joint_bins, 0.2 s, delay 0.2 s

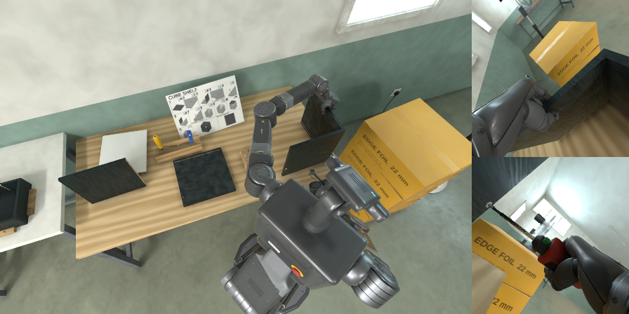R joints 42 -14 -96 38 -45 -92 117, 550 22 828, 77 -38 -51, 49 -15 86, 0, tips 16 38 119, 20 51 122, 5 44 119, -12 47 120, -28 63 109. L joints 81 42 -74 56 92 -62 -22, 640 321 1024, -3 2 -100, -85 53 4, 8, tips 16 -32 124, 21 -56 126, 6 -55 126, -13 -52 121, -27 -51 109. Torso joints 358. Base. Camera -295 1 2033, 34 38 -86, 73 -69 -2

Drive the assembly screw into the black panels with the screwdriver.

128 133 128 136 127 125 126 0 128 128 128 128 128 128 128 128 128 128 128 128 128 128 128 128 128 128 127 128 128 128 0 128 128 128 128 128 128 128 128 128 128 128 128 128 128 128 128 128 128 128
